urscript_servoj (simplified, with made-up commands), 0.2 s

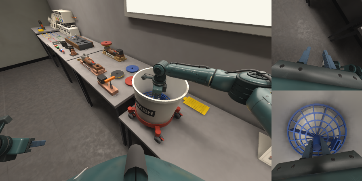R joints 83 24 -95 75 87 -81 -24, 537 -120 176, -1 0 -100, 97 -25 -1, 25. L joints 101 119 -124 134 58 -52 24, 287 433 164, 43 1 -91, 1 -100 0, 42. Torso joints 394. Base. Head 0 42. Camera 113 0 628, 74 0 -67, 0 -100 0
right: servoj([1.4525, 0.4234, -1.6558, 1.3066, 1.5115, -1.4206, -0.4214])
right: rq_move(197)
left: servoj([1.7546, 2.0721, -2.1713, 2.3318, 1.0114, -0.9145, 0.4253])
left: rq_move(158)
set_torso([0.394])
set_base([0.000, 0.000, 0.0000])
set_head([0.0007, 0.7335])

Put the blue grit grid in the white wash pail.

right: servoj([1.4394, 0.4201, -1.6587, 1.2986, 1.5033, -1.4094, -0.4241])
right: rq_move(255)
set_base([0.000, 0.000, -0.0001])
set_head([0.0006, 0.7321])
